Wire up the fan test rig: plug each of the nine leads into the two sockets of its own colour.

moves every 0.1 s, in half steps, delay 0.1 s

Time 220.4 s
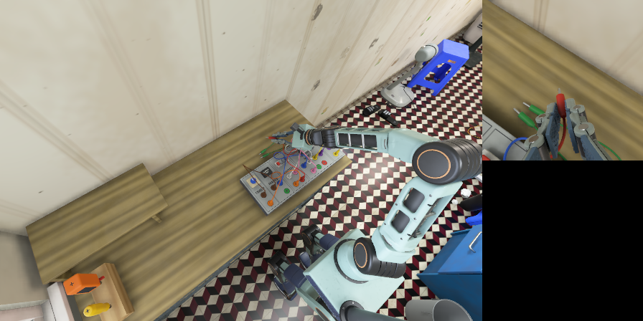C562 R550707395443571542512456589011e613597308

R546446483533456473500
R549450481533456475500
R551452481533454475500
R555456478535454473500
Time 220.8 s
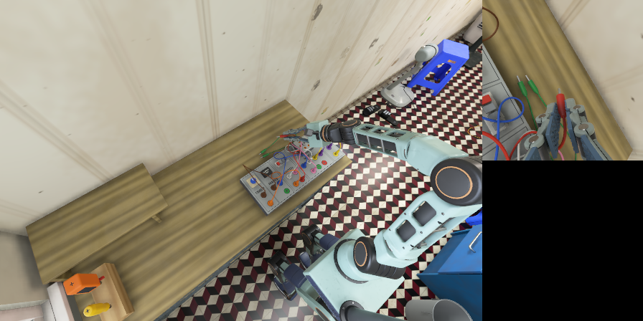C562 R560695390443571541473436572011e614591295

R559460476535454473500
R563466476535454475500
R563474478533456475500
R567482476533454473500
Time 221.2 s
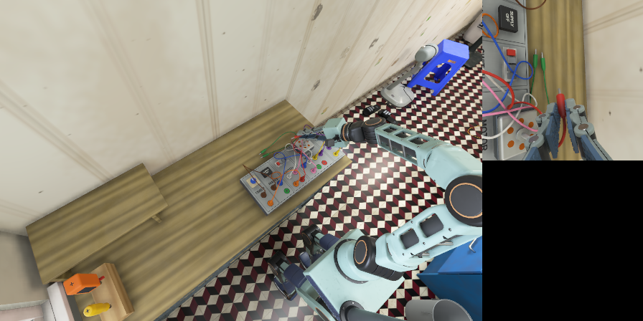C562 R574687385442571541440429537011e615589284

R569488472535454473500
R569496474535454475500
R567502474533454475500
R571506474535454473500
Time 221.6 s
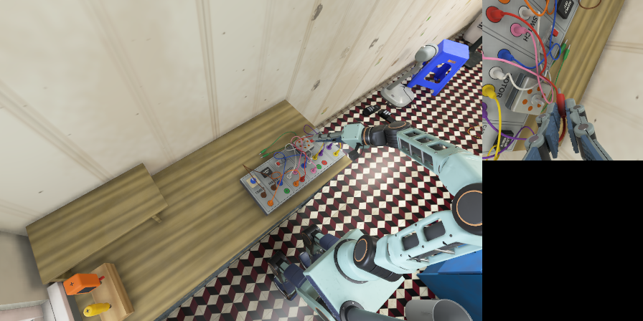C562 R589684380442571540421439494011e615588278

R569510474535454475500
R567520476535454475500
R563530478535454475500
R553542480535454473500
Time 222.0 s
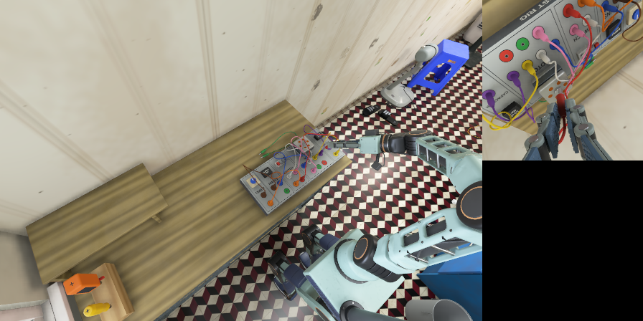C562 R604688374441571540421462452011e617588279

R544556483535454473500
R530572489533458477500e541512539
R518584493531462479500
R504576502522474485500
